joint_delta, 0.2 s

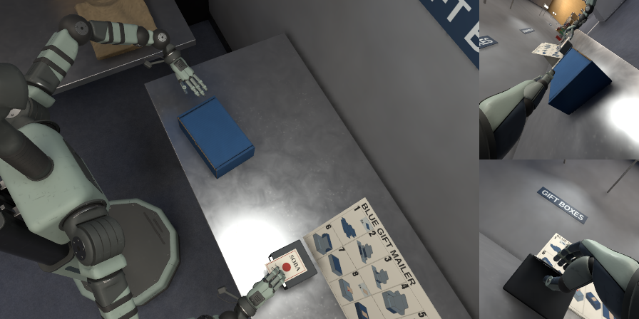R joints 143 128 13 83 -24 -36 -105, 421 -521 876, 86 19 -48, 50 -10 86, 32, tips 13 17 104, 18 61 105, 3 61 105, -10 62 102. L joints 102 37 31 67 -23 -50 -89, 569 190 895, 4 -29 -96, -15 94 -30, 23, tips 47 -87 62, 22 -121 81, 4 -125 90, -15 -121 82. Torso joints 734. Base. Camera 221 -534 2097, 26 29 -92, 81 -59 4

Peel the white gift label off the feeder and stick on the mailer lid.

R500500500500500500500492t500504500i500496500m500495500r500495500 L500500500500500500500501t500500499i500500500m500497496r500501501 B500500500
